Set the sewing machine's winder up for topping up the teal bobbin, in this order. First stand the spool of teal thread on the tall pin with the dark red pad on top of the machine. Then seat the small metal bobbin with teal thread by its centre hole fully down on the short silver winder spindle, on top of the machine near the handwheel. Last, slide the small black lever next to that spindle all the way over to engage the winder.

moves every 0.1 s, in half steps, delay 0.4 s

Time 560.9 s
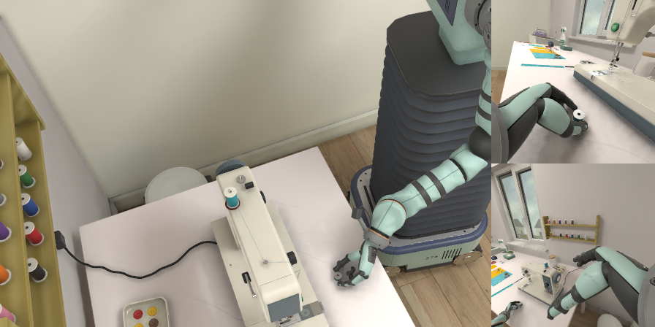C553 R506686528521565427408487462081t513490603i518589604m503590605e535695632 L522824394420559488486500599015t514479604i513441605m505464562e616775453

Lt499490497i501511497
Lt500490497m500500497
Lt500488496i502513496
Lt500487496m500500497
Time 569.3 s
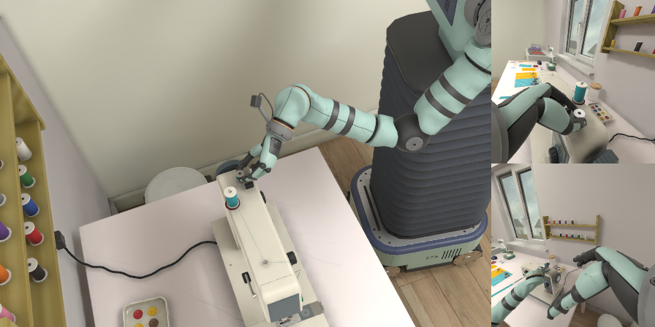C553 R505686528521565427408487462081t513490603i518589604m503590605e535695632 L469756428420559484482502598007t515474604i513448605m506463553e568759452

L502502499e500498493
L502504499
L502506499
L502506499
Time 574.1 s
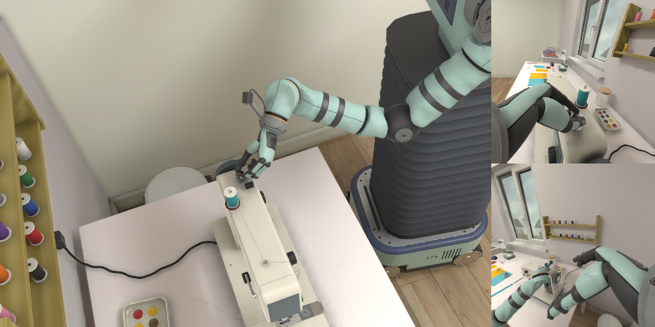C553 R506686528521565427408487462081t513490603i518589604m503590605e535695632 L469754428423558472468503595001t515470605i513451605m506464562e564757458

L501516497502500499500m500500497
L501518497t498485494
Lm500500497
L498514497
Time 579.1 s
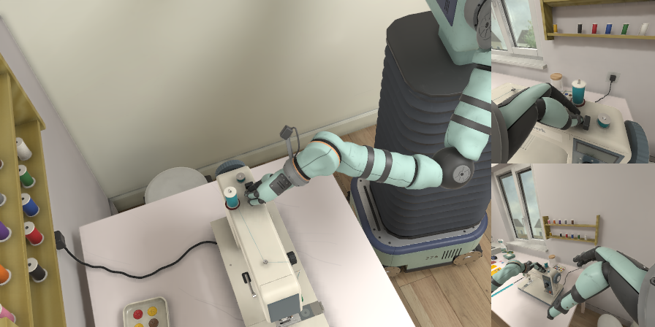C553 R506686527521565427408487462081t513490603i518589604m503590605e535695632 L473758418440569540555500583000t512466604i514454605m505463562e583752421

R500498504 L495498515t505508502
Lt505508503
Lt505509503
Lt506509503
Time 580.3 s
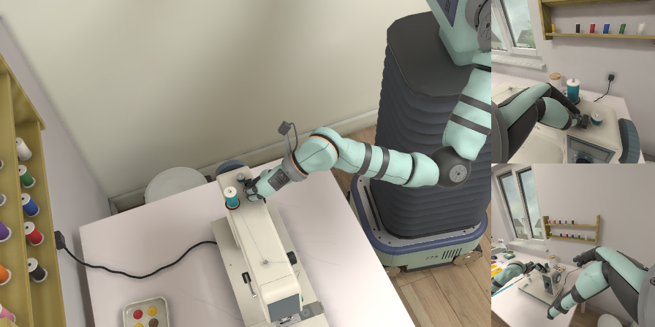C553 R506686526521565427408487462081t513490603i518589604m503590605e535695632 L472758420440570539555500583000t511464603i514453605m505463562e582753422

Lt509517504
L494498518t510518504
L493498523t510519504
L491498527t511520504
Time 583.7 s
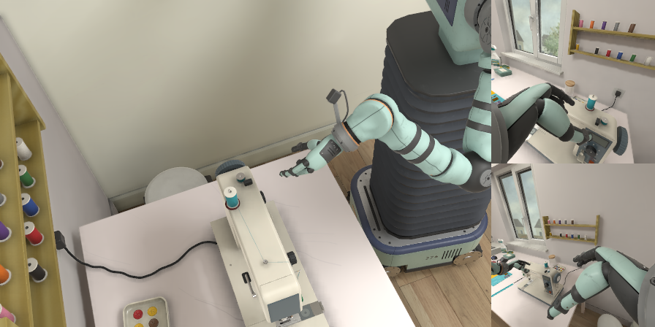C553 R506686527521565427408487462081t513490603i518589604m503590605e535695632 L497737421427560533541500591037t513495605i513427606m505463563e597758421

hold
hold
hold
hold
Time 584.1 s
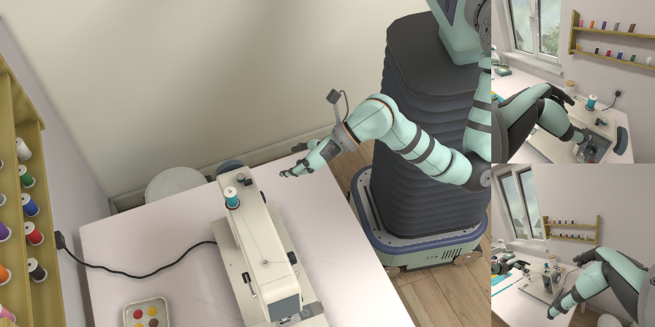C553 R506686527521565427408487462081t513490603i518589604m503590605e535695632 L497737421427560533541500591037t513495605i513427606m505463563e597758421

done
